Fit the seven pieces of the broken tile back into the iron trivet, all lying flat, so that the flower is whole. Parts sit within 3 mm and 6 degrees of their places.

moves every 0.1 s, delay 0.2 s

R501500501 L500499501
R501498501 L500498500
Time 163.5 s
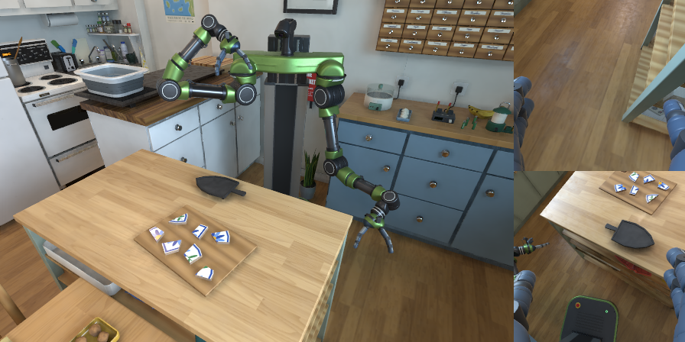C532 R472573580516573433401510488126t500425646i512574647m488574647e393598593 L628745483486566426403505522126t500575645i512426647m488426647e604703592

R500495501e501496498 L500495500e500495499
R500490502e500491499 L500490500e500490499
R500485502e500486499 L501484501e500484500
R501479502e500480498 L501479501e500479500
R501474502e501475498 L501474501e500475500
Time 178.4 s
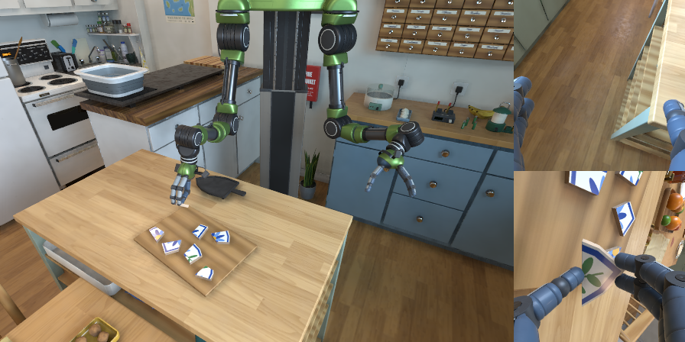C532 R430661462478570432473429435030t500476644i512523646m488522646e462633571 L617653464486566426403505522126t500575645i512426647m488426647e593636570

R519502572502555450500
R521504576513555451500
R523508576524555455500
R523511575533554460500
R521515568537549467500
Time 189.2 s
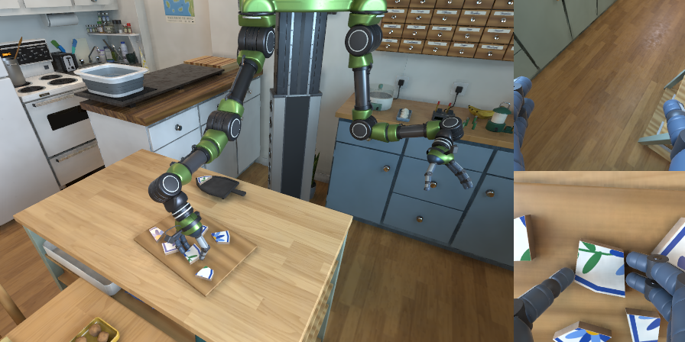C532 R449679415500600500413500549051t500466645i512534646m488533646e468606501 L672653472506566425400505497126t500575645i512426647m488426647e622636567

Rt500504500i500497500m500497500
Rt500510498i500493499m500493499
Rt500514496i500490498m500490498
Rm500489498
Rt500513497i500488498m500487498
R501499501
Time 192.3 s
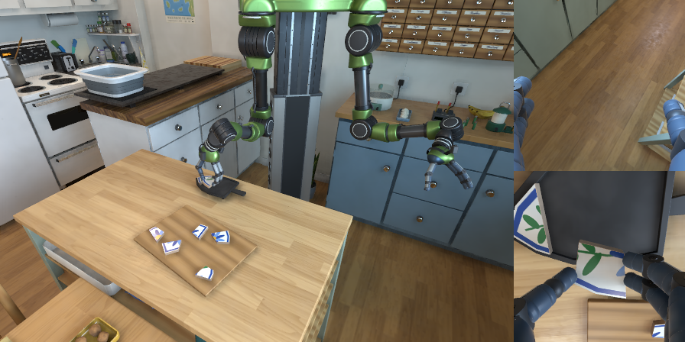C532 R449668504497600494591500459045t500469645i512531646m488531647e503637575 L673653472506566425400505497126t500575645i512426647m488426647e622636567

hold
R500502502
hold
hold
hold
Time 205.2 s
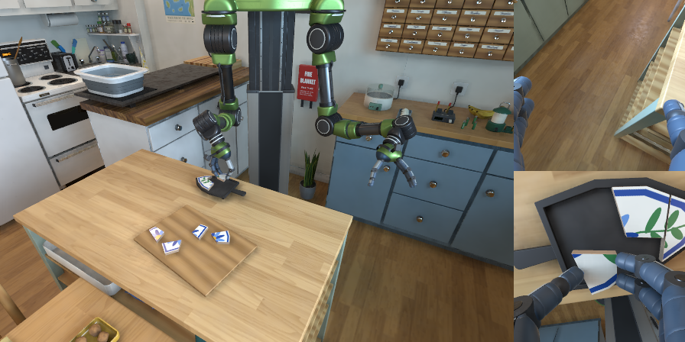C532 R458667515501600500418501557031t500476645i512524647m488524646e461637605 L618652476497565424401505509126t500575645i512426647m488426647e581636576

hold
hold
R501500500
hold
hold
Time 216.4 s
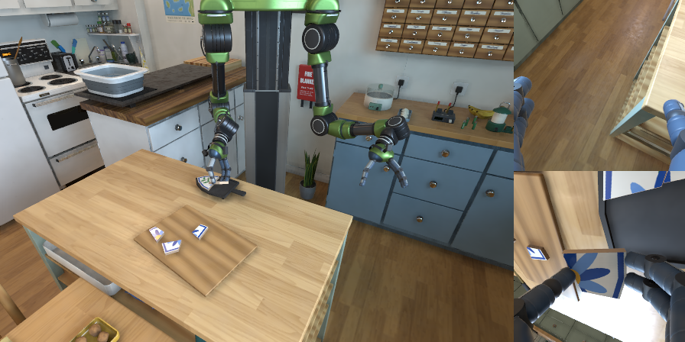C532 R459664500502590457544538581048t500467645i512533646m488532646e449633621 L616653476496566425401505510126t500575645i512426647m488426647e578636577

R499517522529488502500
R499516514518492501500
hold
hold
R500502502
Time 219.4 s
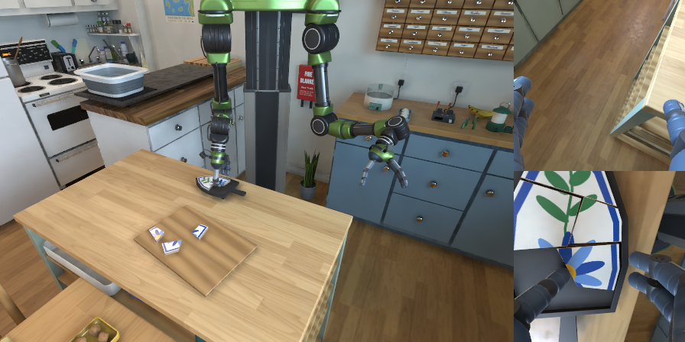C532 R460674516505598518526481595058t500462645i512537646m488536646e453637606 L616653476496566425401505510126t500575645i512426647m488426647e578636577

hold
hold
R499495499t500504500i500496500m500496500
R498490497t500505500i500495500m500495500
R496483495497500500500t500500501
R494479492493501500500t500501500i500499500m500499500
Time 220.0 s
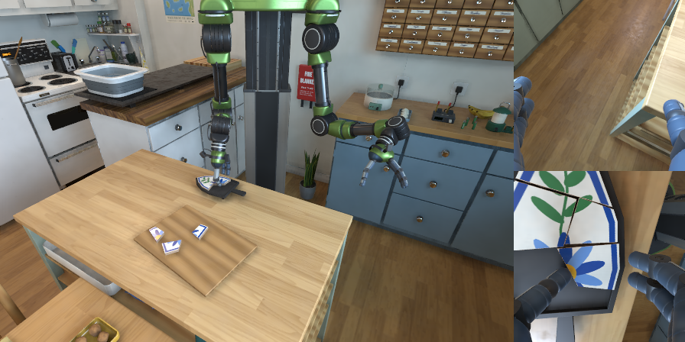C532 R460673516505598519526481595053t500465645i512535646m488534646e453637606 L616653476496566425401505510126t500575645i512426647m488426647e578636577

R487477483479502502500t500505500i500497500m500497500
R479478473464503503500t500503500m500498500
R472481463453503505500t500505499i500496499m500496499
R467483456449504507500t500499500i500499500m500499500
R462486447451504509500t500499500
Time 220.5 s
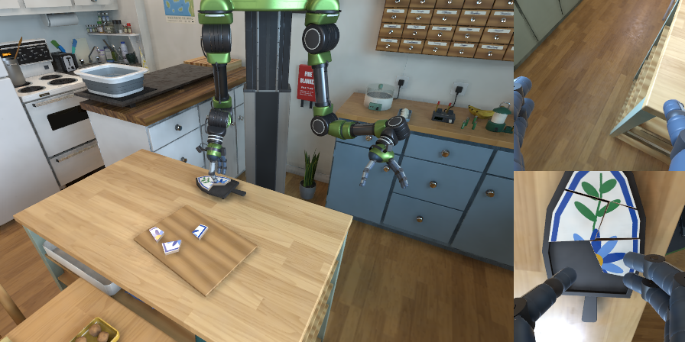C532 R455666507503599488528510595045t500469645i512531646m488530646e454635614 L616653476496566425401505510126t500575645i512426647m488426647e578636577

R457489438458505509500m500501501
R454493430471506507500
R451496424483507504500
R449499421494509501500
R447501420503511498500
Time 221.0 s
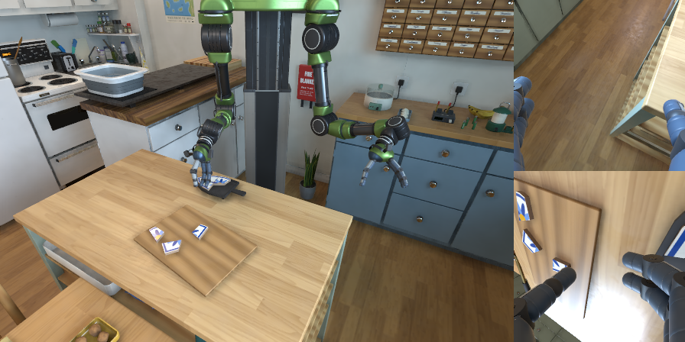C532 R439662482492581442531557576046t500468645i512531646m488531647e457636612 L616653476496566425401505510126t500575645i512426647m488426647e578636577

R447505420515513494500
R450507423527514490500
R455510430536513488500
R462510439539512487500
R471511453535510488500
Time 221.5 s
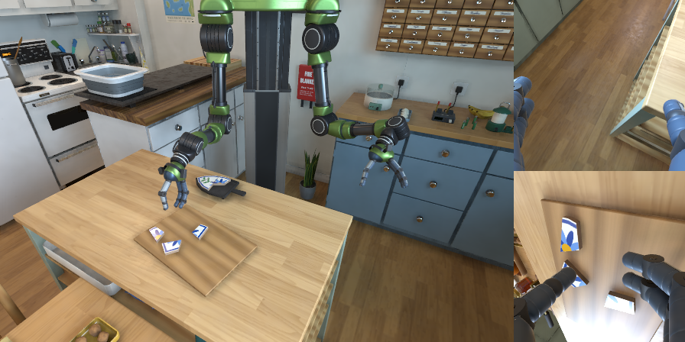C532 R420665451491592462548537580046t500468645i512531646m488531647e450635569 L616653476496566425401505510126t500575645i512426647m488426647e578636577

R478511467529508491500
R487512482519505494500
R493511492
R497508498
R499504500
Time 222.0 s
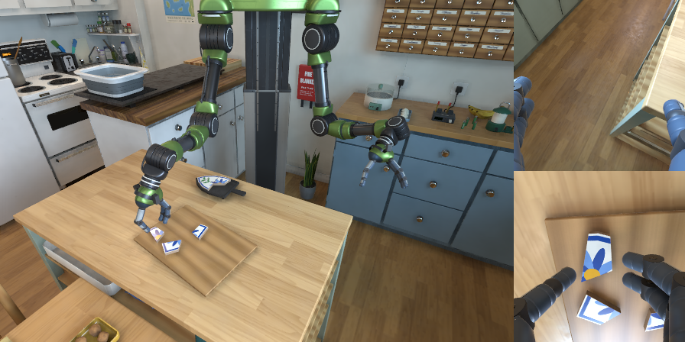C532 R412671438500600499558500581046t500468645i512531646m488531647e442620537 L616653476496566425401505510126t500575645i512426647m488426647e578636577

hold
hold
hold
hold
R500505501
R500511501
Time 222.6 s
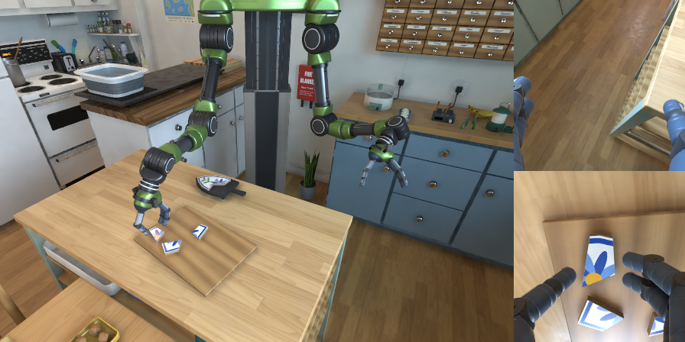C532 R412672438501600500558500581046t500468645i512531646m488531647e441619536 L616653476496566425401505510126t500575645i512426647m488426647e578636577

R500516501
R500516501t500504500i500496500m500495500
R500513501t500510500i500490500
R500509501t500505500i500495500m500494500
R500505501t500505500i500495500m500494500
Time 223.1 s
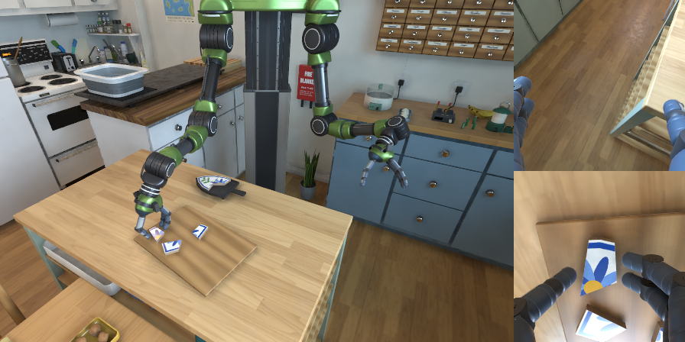C532 R412678438501600500558500581040t500471645i512528646m488528647e441619536 L616653476496566425401505510126t500575645i512426647m488426647e578636577

Ri500499500m500498500
Rt500507498i500495499m500495498
Rt500512496i500491497m500491497
Rt500514495i500489497m500489497
Rt500512496
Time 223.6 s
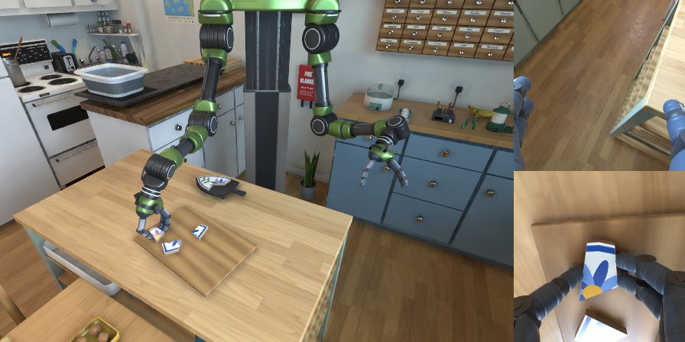C532 R412679438501600500558500581031t500476645i512524646m488524646e441619536 L616653476496566425401505510126t500575645i512426647m488426647e578636577

R500501501t500512496m500489497
hold
R500499501500501501500
R501492502
R502483504498505501500
R507475510491519501500t500507498i500493498m500492498
R512473518483535501500
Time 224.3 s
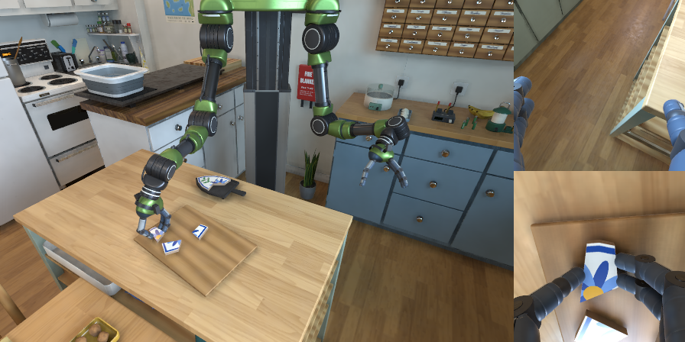C532 R412678438500600500559500581029t500477644i512523646m488524646e442620537 L616653476496566425401505510126t500575645i512426647m488426647e578636577

R516475523476550499500t500508498i500492498
R516479524473559496500t500510497m500491498
R516483524471564491500t500512497i500490498m500490498
R515487523471565486500i500490497m500489497
R515489523471565480500t500512496
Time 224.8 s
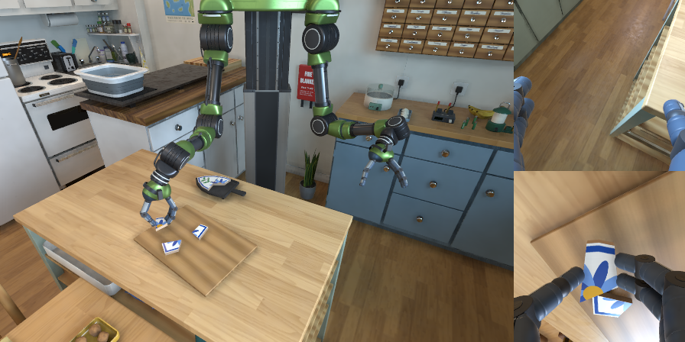C532 R417669444496597476592513537030t500477644i512523646m488524646e449628550 L616653476496566425401505510126t500575645i512426647m488426647e578636577

R515491523472564476500
R515492525472563471500
R516492526473561466500
R517493527475559462500
R517494527477556458500
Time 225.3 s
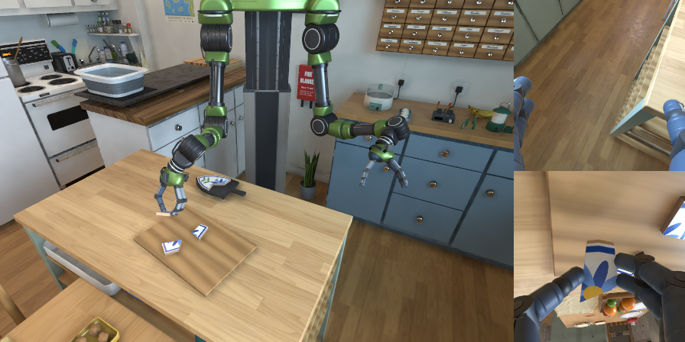C532 R423665452489583446587482454029t500477644i512523646m488524646e452632559 L616653476496566425401505510126t500575645i512426647m488426647e578636577

R518494528479554455500
R520495529482553452500
R522495531485551450500
R524496533488550448500
R526496536490549446500
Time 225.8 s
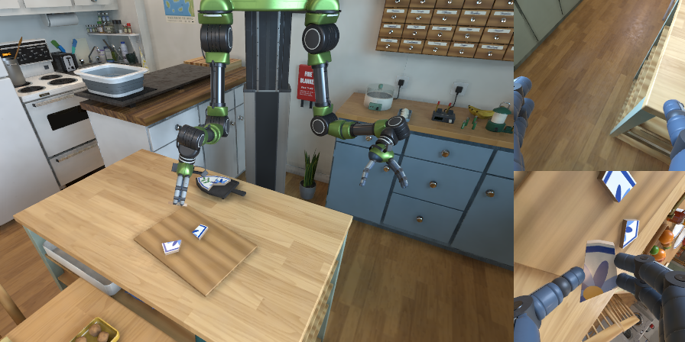C532 R430662462486571431510432427029t500477644i512523646m488524646e451636571 L616653476496566425401505510126t500575645i512426647m488426647e578636577

R529497539492548445500
R533499544495548446500
R536500547501547447500
R538502549512547452500
R539504549524545457500
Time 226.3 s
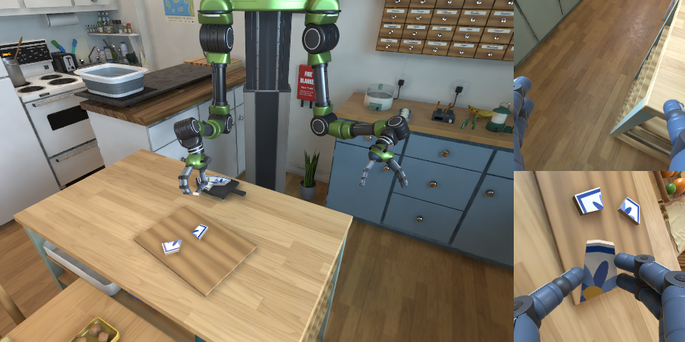C532 R441661477490572431424450459029t500477644i512523646m488524646e454638590 L616653476496566425401505510126t500575645i512426647m488426647e578636577

R538508546536542466500
R535512541544539474500
R529516533544535483500
R523518526540531490500
R515518518528523495500
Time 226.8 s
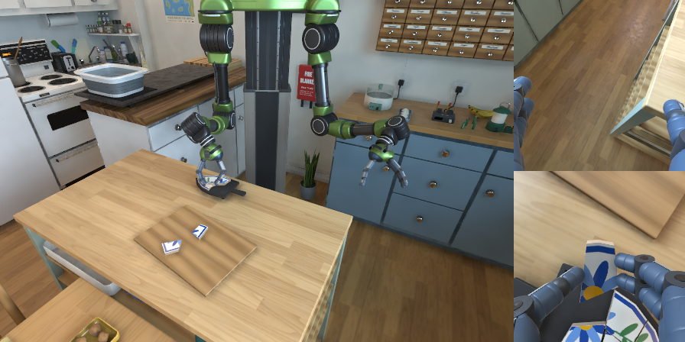C532 R455665495498595469400500507029t500477644i512523646m488524646e455638593 L616653476496566425401505510126t500575645i512426647m488426647e578636577

R508516511516514498500
R503511507507507499500t500510498i500491498m500491498
Rt500507498i500493498m500493498
R500502502
Rt500508498
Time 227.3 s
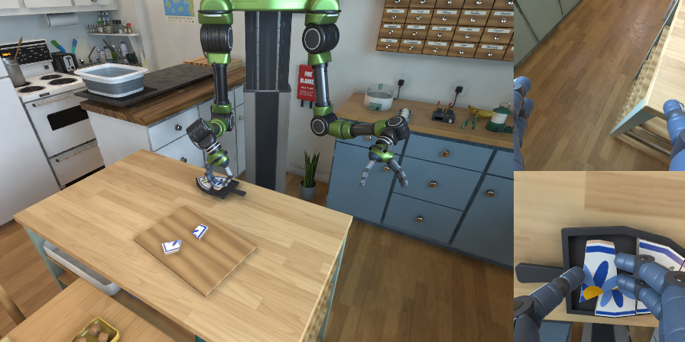C532 R460671502500600500405500532030t500477645i512523646m488524646e455638590 L616653476496566425401505510126t500575645i512426647m488426647e578636577

hold
hold
R500504501500502500500
R499509501500503500500
R499512501
R499512501500502500500t500507499i500495499m500495499
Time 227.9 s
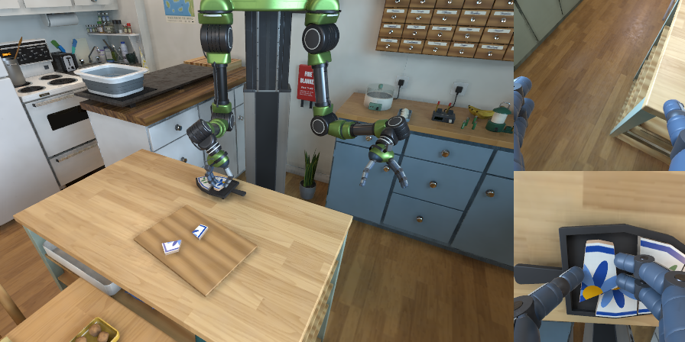C532 R460672502500600500406500534030t500476645i512523646m488523646e455638591 L616653476496566425401505510126t500575645i512426647m488426647e578636577

R500509501t500502500i500498500m500498500
Rt500499500i500501500m500501500
R500503501t500498500i500502500m500502500
R500501501500500501500t500497500i500503500m500503500
R501498500503499508500
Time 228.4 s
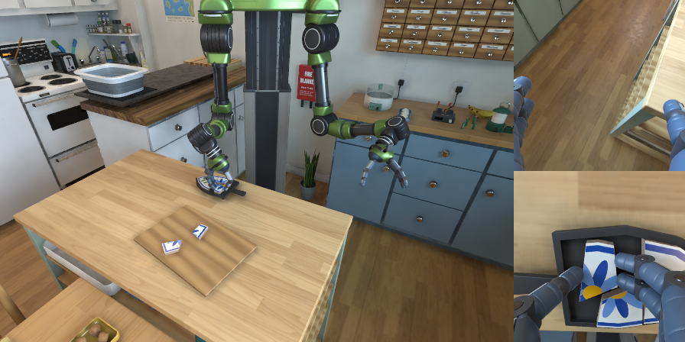C532 R460676502500600500407500536032t500475645i512524647m488524647e455638592 L616653476496566425401505510126t500575645i512426647m488426647e578636577

R502496500506498515500t500498500m500502500
R502495500508498520500t500498500
R501495501507498519500
R498496502505499514500t500498500
R494498503t500499500
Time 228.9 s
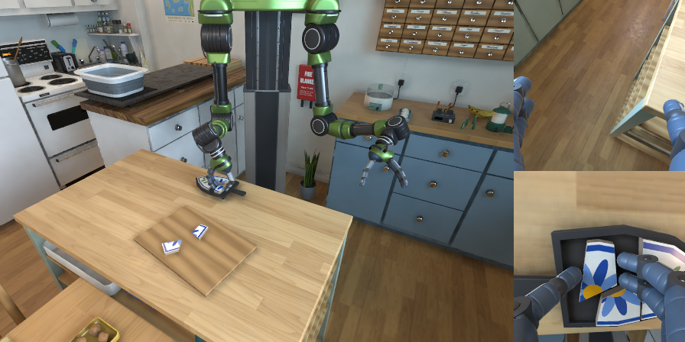C532 R460675502485599505407484534037t500473645i512526646m488527646e455638588 L616653476496566425401505510126t500575645i512426647m488426647e578636577

R490499504
R489499504
R489500504
R490500504
R491500504t500501500
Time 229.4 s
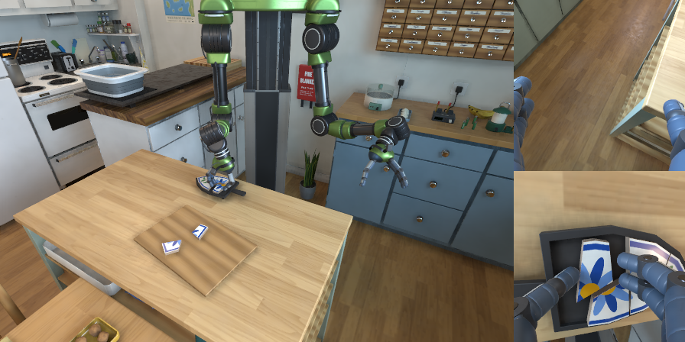C532 R457674503476597508409474532038t500471645i512526646m488527646e455638587 L616653476496566425401505510126t500575645i512426647m488426647e578636577

R491500504
R492500503
R494500503t500501500
R496500502
hold
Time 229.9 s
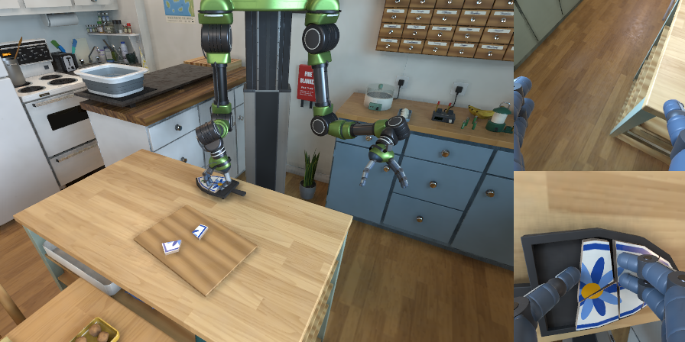C532 R454674504476597508409474532037t500472645i512526646m488527646e455638588 L616653476496566425401505510126t500575645i512426647m488426647e578636577

hold
hold
R501495500t500496500i500504500m500504500
R502490500t500490500i500509500m500508500
R501483497498500499500
R499479493494500498500t500494500
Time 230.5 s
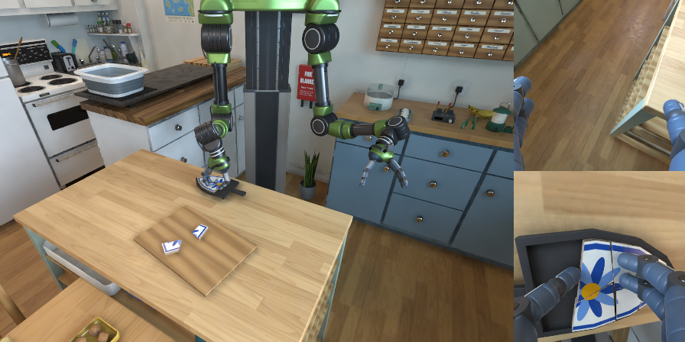C532 R454674504476597508409474532040t500471645i512528647m488529646e455638588 L616653476496566425401505510126t500575645i512426647m488426647e578636577

R494478485481502494500
R490479475466504490500
R486482467454506487500
R483484459449509486500
R480486450448512485500
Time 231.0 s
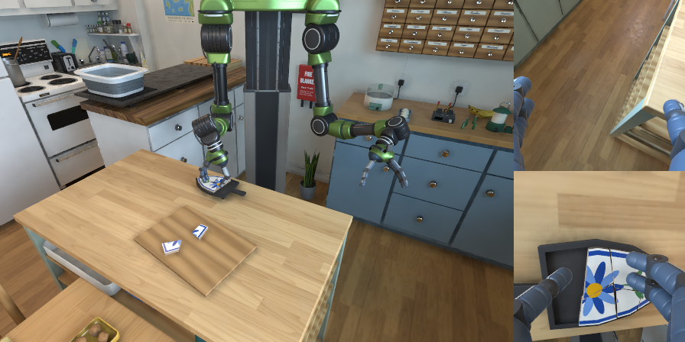C532 R453667497483598488408489538054t500464645i512535646m488535646e455638595 L616653476496566425401505510126t500575645i512426647m488426647e578636577

R476489440451516484500
R472492430462520484500
R469495423475523484500
R469498419487524483500
R471501417496523482500
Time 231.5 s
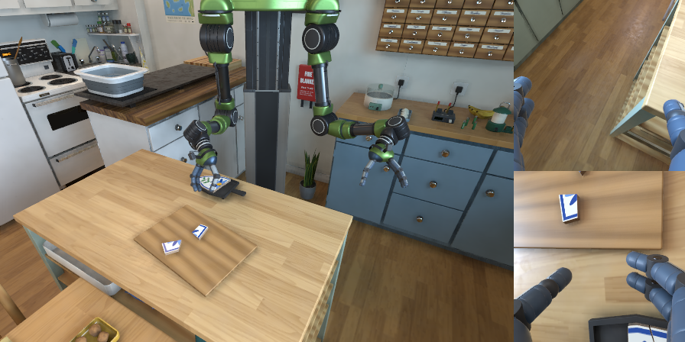C532 R446662474495575434419535547054t500463645i512535646m488535646e457638599 L616653476496566425401505510126t500575645i512426647m488426647e578636577

R474503419509523483500
R477505423521522483500
R480506429532521484500
R481507436539520485500
R483508446541518488500
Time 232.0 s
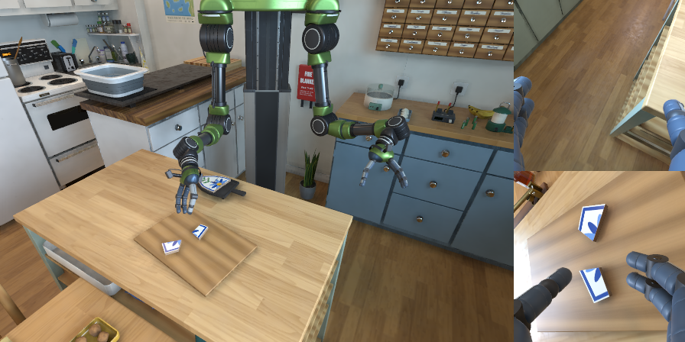C532 R436664443492581442446546571054t500463645i512535646m488535646e449635567 L616653476496566425401505510126t500575645i512426647m488426647e578636577

R486508457539516490500
R489509469532512492500
R493509479524509494500
R496510489515506497500
R498510496
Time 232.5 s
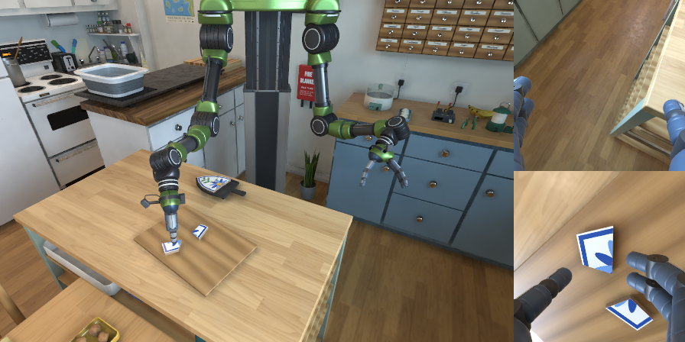C532 R430669424498599490469509595054t500463645i512535646m488535646e442614529 L616653476496566425401505510126t500575645i512426647m488426647e578636577

hold
R500504501
hold
hold
hold
